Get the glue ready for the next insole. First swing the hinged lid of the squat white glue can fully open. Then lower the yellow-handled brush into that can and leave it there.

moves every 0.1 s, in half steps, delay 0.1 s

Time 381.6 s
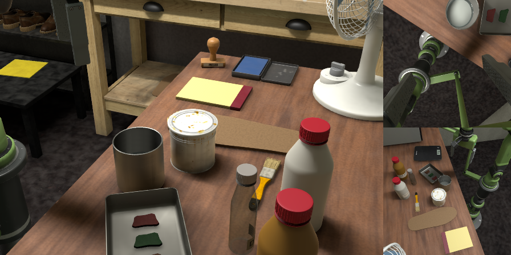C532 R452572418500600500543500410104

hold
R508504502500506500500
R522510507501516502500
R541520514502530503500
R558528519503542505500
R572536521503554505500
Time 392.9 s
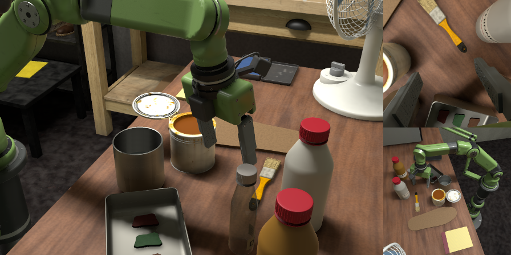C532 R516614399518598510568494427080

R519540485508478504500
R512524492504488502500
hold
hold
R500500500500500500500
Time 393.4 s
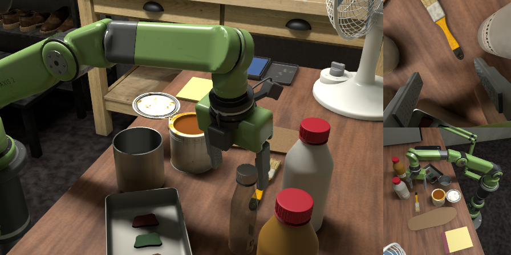C532 R519620397513598516577500437080

hold
hold
R503516505
R507532510500498500500
R510544515
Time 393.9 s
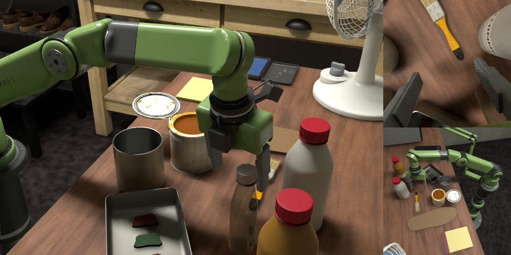C532 R519623397513598516578500437080

R512548514
R509544511
R506536508
R504528507
R503522505500500500488
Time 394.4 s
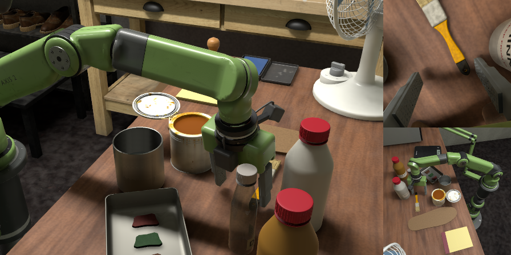C532 R522633400513598516578500437080

R502516503
R501508502500500500477
R502506499
R500506500500500500486
R501506502
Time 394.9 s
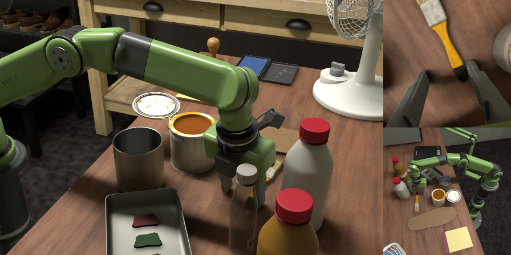C532 R522636400513598516578500438054

R501506502500500500486
R501506502
R500506500500500500486
R501506502
R501506502
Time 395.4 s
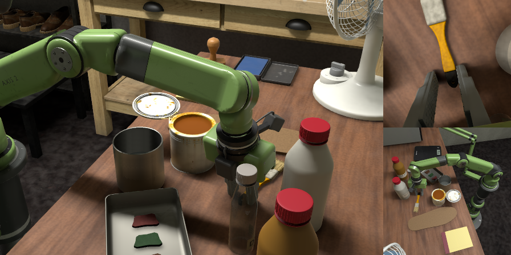C532 R522638401513598516578500438024

hold
hold
hold
R500500500500500500485
hold
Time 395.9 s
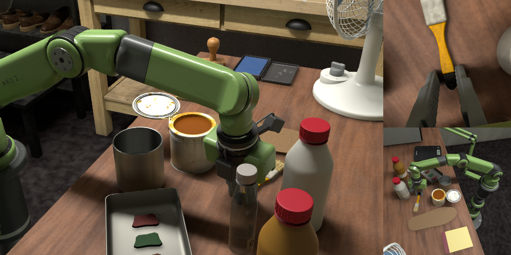C532 R522638401513598516578500437024

hold
hold
hold
hold
hold
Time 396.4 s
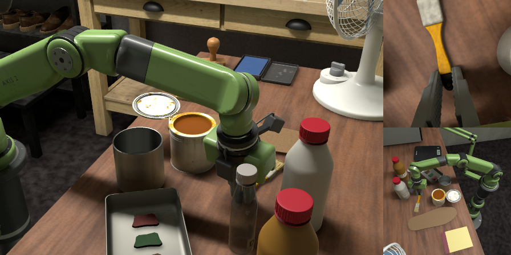C532 R522638401513598516578500437016

hold
R499480498
R499456498497498499500
R496430501492492498500
R492416506484486498500
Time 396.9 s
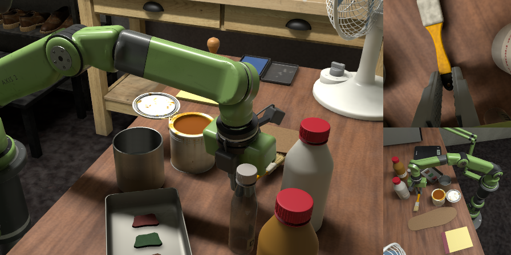C532 R522633401513598515579499438016

R487404506479482497500
R486400507473478496500
R484396508470476498500
R484398508470476498500
R484406508471476500500
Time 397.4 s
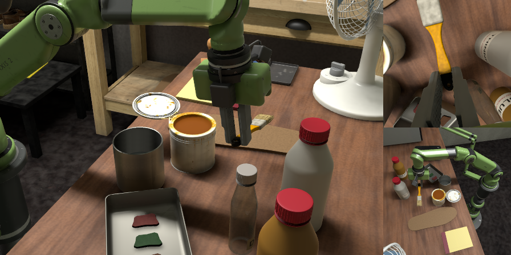C532 R519608403514599496588485455016

R483414507472476502500
R483426507471478503500
R486438507471478503500
R484448508470478506500
R483456507470478506500
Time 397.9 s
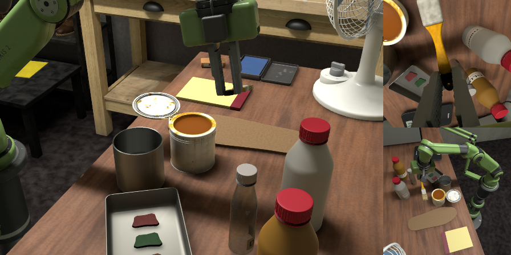C532 R515589404516596476595478477016

R483464507471478507500
R484472508471478507500
R484480508470478508500
R484486508471478510500
R484494508471480510500
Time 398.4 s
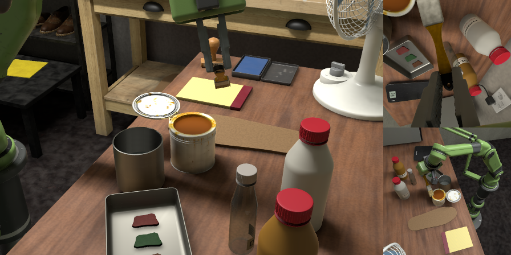C532 R511581406517588455598482501016

R484500508470480513500
R483508507470482513500
R483514507470482513500
R487522506475484512500
R492526506481488511500
